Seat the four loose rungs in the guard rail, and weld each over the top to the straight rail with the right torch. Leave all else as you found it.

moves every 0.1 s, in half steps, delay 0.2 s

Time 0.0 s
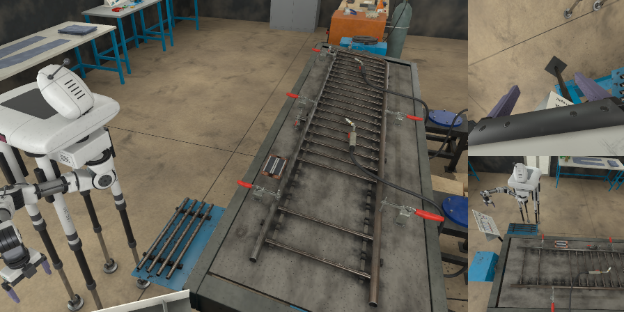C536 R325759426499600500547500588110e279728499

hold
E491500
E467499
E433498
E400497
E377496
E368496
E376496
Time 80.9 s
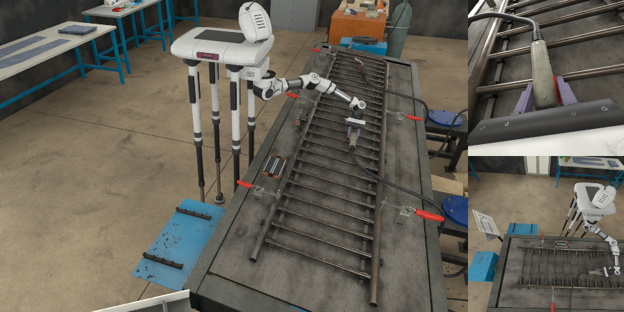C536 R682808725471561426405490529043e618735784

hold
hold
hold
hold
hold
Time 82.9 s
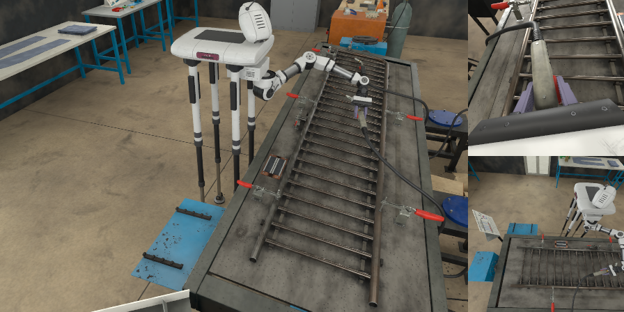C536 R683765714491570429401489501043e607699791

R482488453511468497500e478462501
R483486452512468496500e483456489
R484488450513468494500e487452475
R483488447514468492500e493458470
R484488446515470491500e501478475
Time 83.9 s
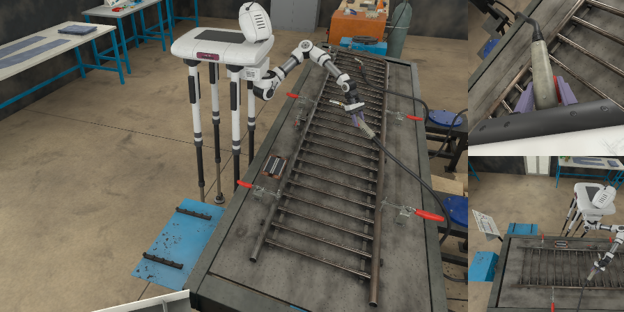C536 R675761686536585461418509444043e606682778

R496482439518476478500e533504424
R497482441521476478500e536510416
R497482441522476476500e537522410
R495480440522478476500e536532405
R495482440522478476500e533540398
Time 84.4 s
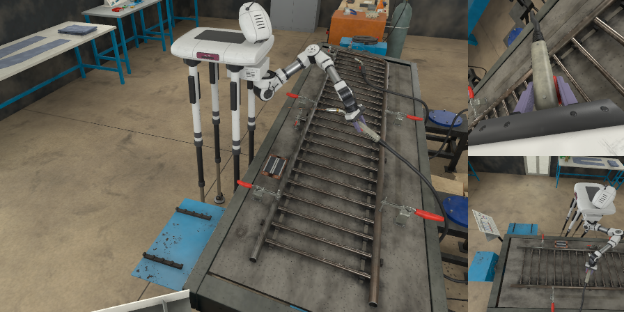C536 R673758670556582488436533430043e615685757

R495480440522476476500e529544393
R494480445522476476500e522548393
R494482454518480478500e512542409
R495486466513486482500e501524430
R496488483507492488500
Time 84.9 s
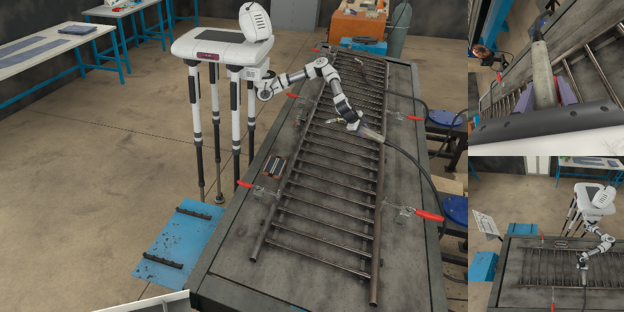C536 R671754654569571516459557429043e622697731

hold
hold
hold
hold
R499494502501498491500
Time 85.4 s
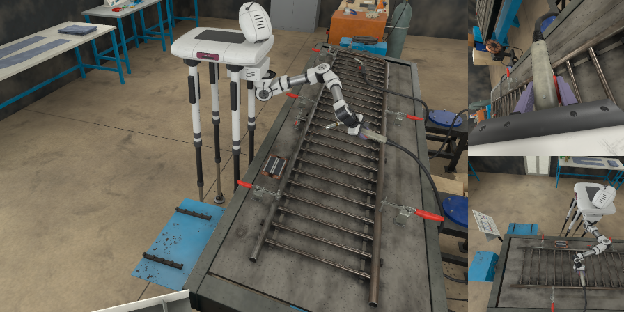C536 R671753651571567522464561430043e621698727

hold
B499497500
B498494500
B496491500
B495488500
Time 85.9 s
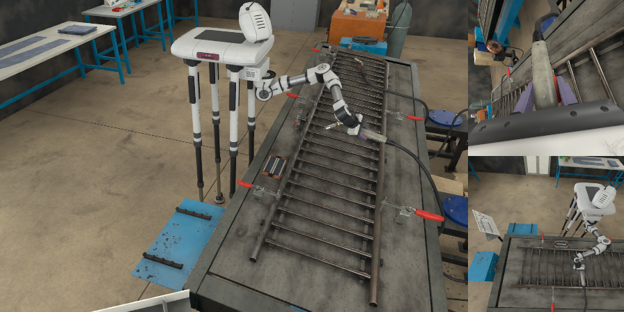C536 R671753650571566522464562430043e621698726

B493484500
B492481500
B491478500
B490475499
B489472499
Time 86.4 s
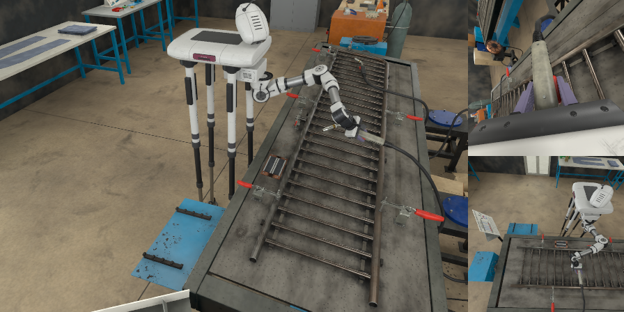C536 R665753644571566522464562430043e614698718

B488470500
B487468500
B486465500
B485463500
B484461500
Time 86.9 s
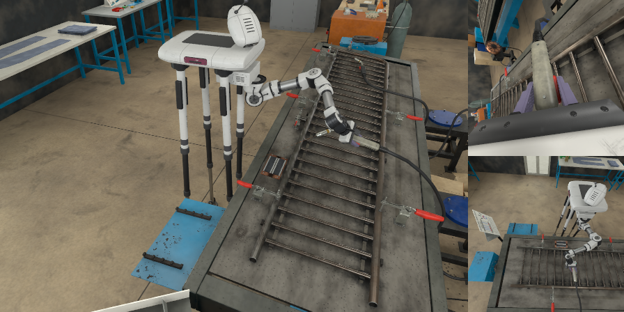C536 R653753631571566523465562430043e602698705

B483459499
B483458499
B483457499
B482456500
B482455500
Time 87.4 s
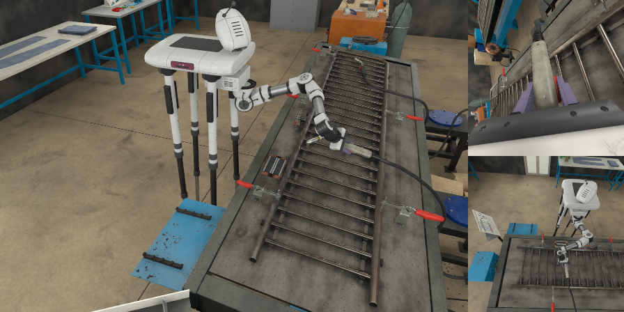C536 R637753614572566523465562430043e586698687

B481454500
B481454499
B481454499
B482454500
B482455500
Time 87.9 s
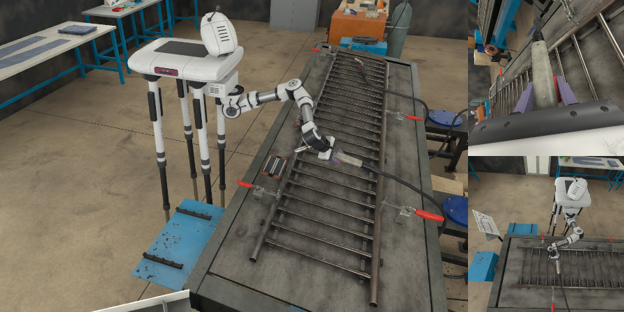C536 R619753594572566522465562430043e568698667

R498494499 B482456500
B482457499
B483458499
B484459500
B484461500
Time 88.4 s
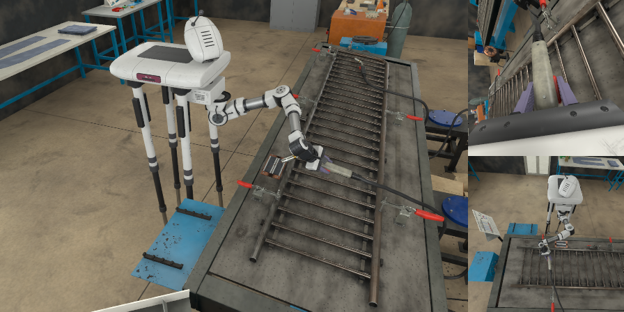C536 R602753575572566523465562430043e551698648

B485463500
B486465499
B487467500
B487470500
B489472500
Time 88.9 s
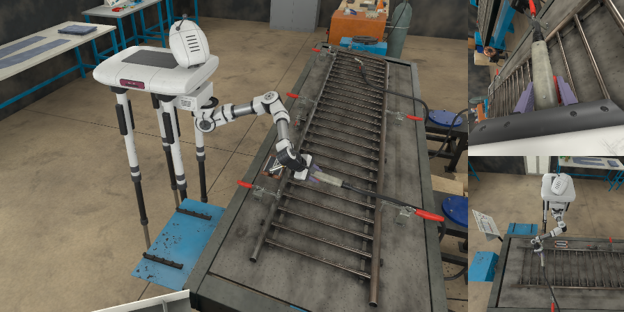C536 R586753557572566523465562430043e537698632

B490475499
B491478499
B492481500
B494484500
B495488500
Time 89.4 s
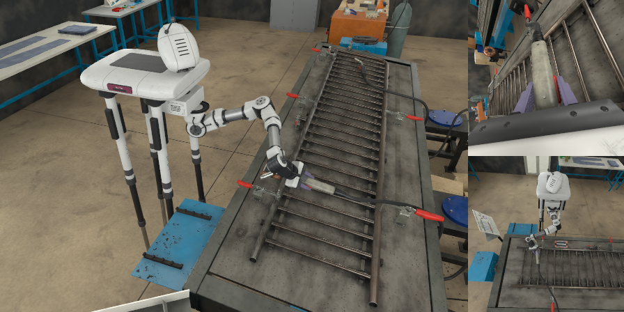C536 R577753548572566524466563430043e527698622

B496491500
B497494500
R495492497499504494500
hold
hold
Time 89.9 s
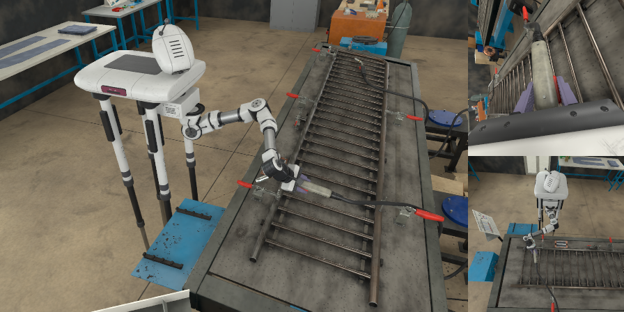C536 R573753544572565524467563430043e524698618

R497494501499498497500
R497494501
R501498498502500497500
R514506497509500494500
R526514492517496492500
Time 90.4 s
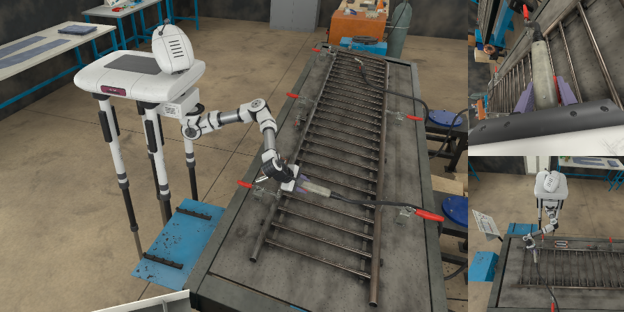C536 R573753544571566526468563429043e524698617

R537524490522492490500
R543530487527490491500
R545530488527490491500
R542528488525492490500
R534520490520494491500
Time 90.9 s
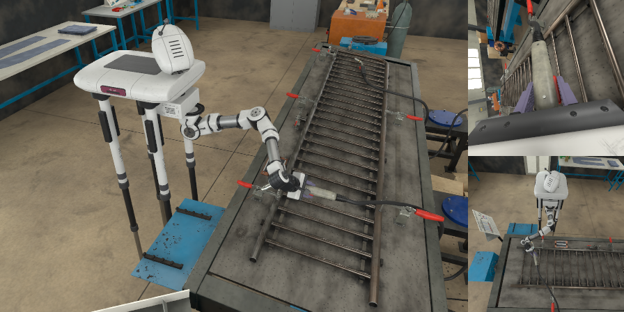C536 R582760542571557542475576440043e522707601

R521512492516496493500
R509502496509498494500
R503496499
R500494500
hold
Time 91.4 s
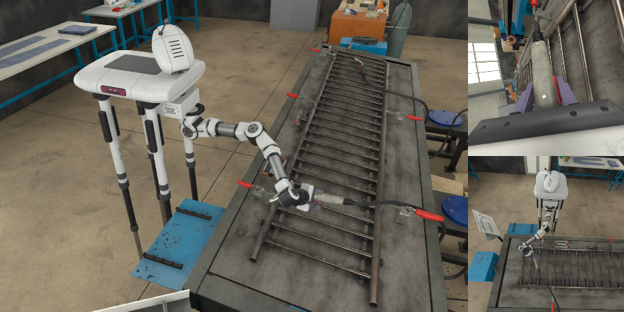C536 R589765540570548552480584449043e519714592

hold
R500496500503502495500
hold
hold
R498494499
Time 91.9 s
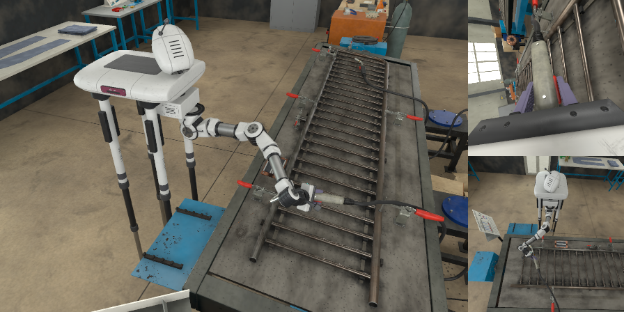C536 R589765540571548552480584450043e519714592

hold
hold
hold
hold
hold
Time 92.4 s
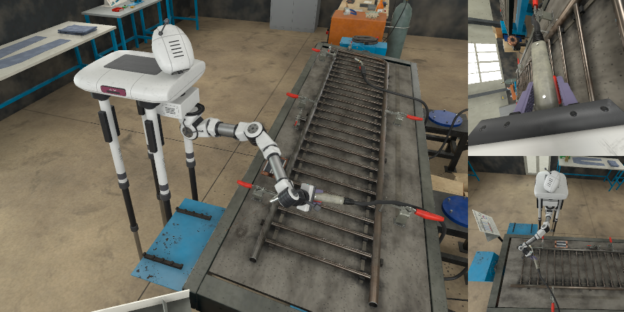C536 R589765540571548552480584450043e519714592

hold
hold
hold
hold
hold
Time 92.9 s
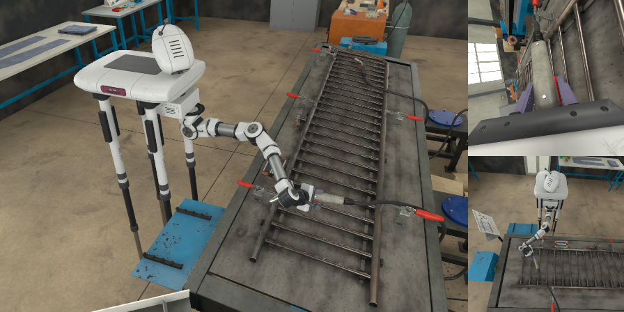C536 R589765540571548552480584450043e519714592

hold
hold
hold
hold
hold
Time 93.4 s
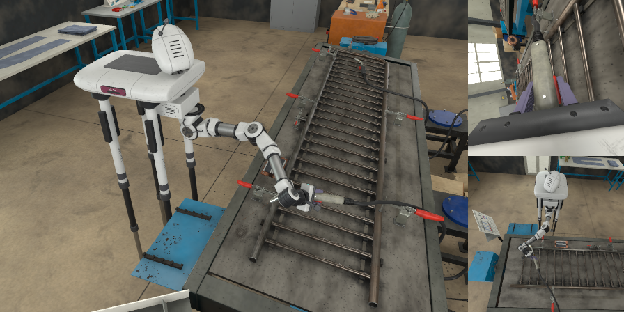C536 R589765540571548552480584450043e519714592

hold
hold
hold
hold
hold
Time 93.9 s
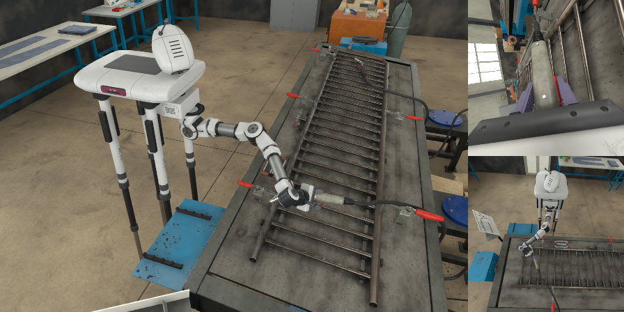C536 R589765540571548552480584450043e519714592

hold
hold
hold
hold
hold
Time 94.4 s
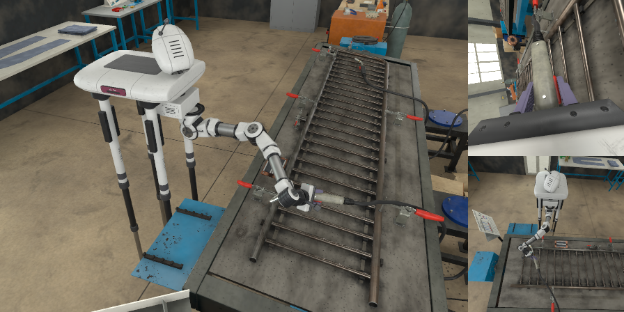C536 R589765540571548552480584450043e519714592

hold
hold
hold
hold
hold
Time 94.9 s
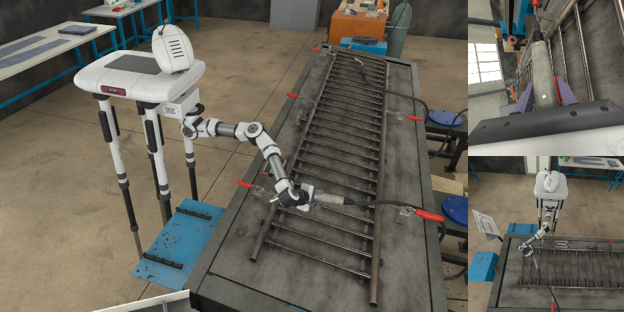C536 R589765540571548552480584450043e519714592

hold
hold
hold
hold
hold
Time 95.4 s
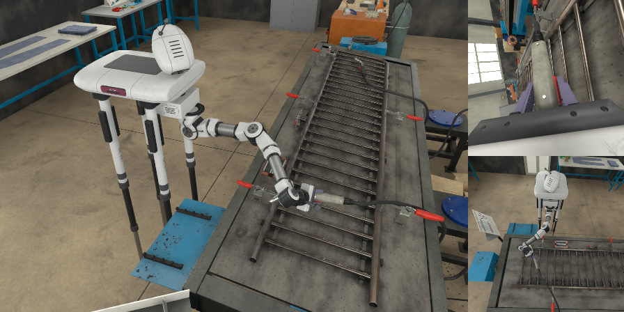C536 R589765540571548552480584450043e519714592

hold
hold
hold
hold
hold
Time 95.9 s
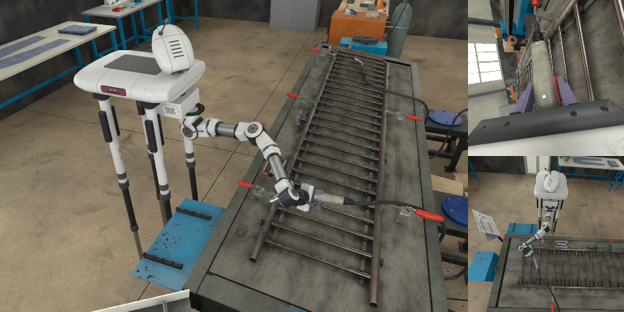C536 R589765540571548552480584450043e519714592

hold
hold
hold
hold
hold
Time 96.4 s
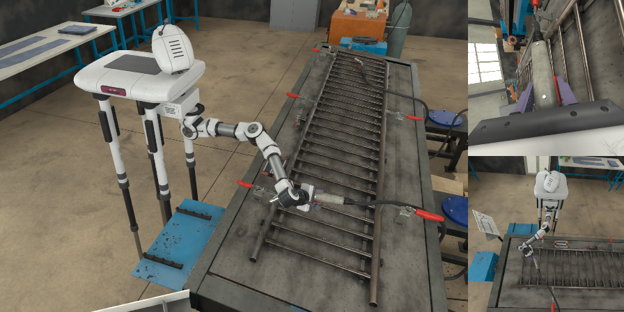C536 R589765540571548552480584450043e519714592

hold
hold
hold
hold
hold
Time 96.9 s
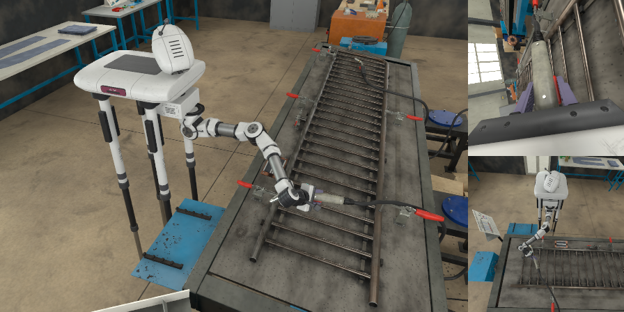C536 R589765540571548552480584450043e519714592

hold
hold
hold
hold
hold
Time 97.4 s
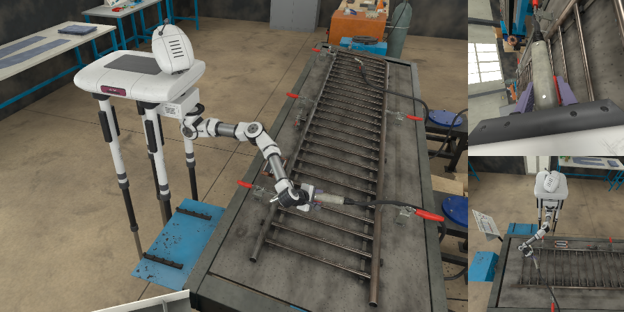C536 R589765540571548552480584450043e519714592

hold
hold
hold
hold
hold
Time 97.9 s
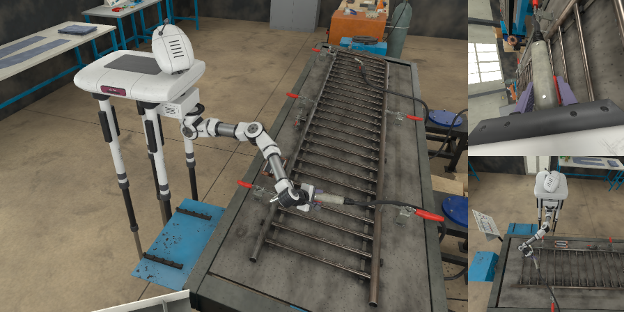C536 R589765540571548552480584450043e519714592

hold
hold
hold
hold
R510510504507502485500
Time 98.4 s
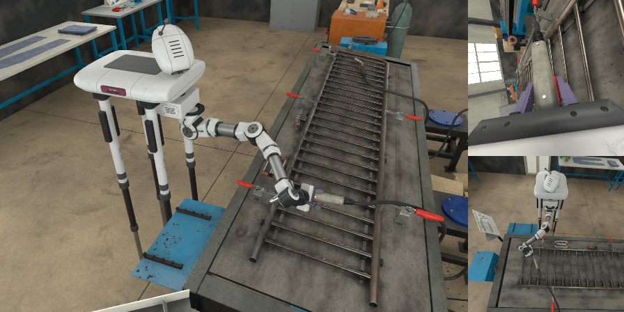C536 R589765540571548552480584450043e519714592

R519524507514504473500
R524532510517504468500
R524530510517504468500
R524530510520504468500
R518530509520504468500
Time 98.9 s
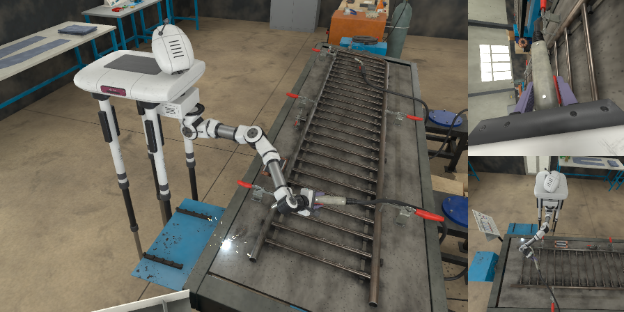C536 R593771542578532555493590458043e518721589

R497538501514504473500
R479542496509504482500
R479528496505502489500
R490508501
hold
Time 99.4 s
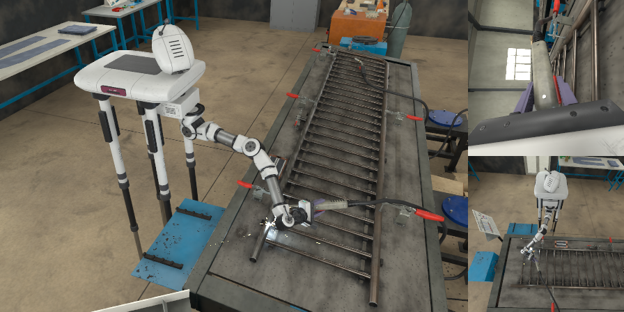C536 R593782543583511555508595469043e516732584

hold
R497492501
hold
hold
hold
